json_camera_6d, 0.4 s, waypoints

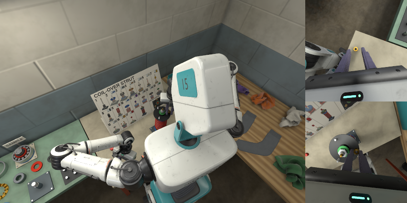R 105 69 990, -2 61 79, 100 4 -1, 19. L -187 415 955, -20 85 48, -90 -35 24, 38. Base. Camera 1856, 2 -61 -80
{"right": {"position": [0.105, 0.069, 0.990], "rotation": [0.037, -0.794, 0.607, 0.999, 0.041, -0.007], "gripper": 0.019}, "left": {"position": [-0.187, 0.415, 0.955], "rotation": [-0.377, 0.389, -0.840, -0.904, -0.351, 0.244], "gripper": 0.038}, "base": [0.000, 0.000, 0.000]}

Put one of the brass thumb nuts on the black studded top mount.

{"right": {"position": [0.105, 0.070, 0.991], "rotation": [0.028, -0.793, 0.608, 0.999, 0.034, -0.002], "gripper": 0.034}, "left": {"position": [-0.187, 0.415, 0.955], "rotation": [-0.378, 0.389, -0.840, -0.904, -0.351, 0.244], "gripper": 0.038}, "base": [0.000, 0.000, 0.000]}
